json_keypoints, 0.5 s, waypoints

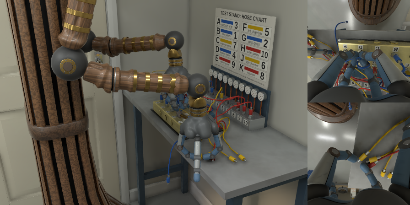R 332 -342 850, 5 -4 -100, 82 -57 7, 18, tips 0 -19 163, 146 0 158, 0 19 163, -146 0 158. L 384 -64 940, -1 -15 -99, -70 71 -10, 8, tips 0 14 177, 13 1 178, 0 -14 178, -15 0 178. Camera -202 -1204 1485, 35 86 -38, 92 -39 -3
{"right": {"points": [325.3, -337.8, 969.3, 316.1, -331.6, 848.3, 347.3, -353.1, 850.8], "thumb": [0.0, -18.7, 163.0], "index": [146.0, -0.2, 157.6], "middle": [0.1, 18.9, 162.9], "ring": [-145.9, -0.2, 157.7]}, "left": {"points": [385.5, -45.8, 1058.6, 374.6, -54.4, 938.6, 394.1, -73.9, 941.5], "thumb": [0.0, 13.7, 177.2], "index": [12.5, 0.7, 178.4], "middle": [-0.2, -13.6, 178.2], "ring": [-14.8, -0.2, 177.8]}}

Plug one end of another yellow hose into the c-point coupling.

{"right": {"points": [325.2, -337.3, 959.8, 317.1, -331.9, 838.8, 346.9, -352.5, 841.4], "thumb": [0.0, -16.0, 162.8], "index": [146.1, -0.2, 158.0], "middle": [-0.1, 16.3, 162.7]}, "left": {"points": [385.0, -45.5, 1055.9, 376.9, -56.8, 936.3, 390.9, -70.9, 938.4], "thumb": [0.0, -11.6, 158.9], "index": [-28.5, 0.5, 144.4], "middle": [-0.2, 27.3, 145.3], "ring": [25.1, -0.3, 145.8]}}
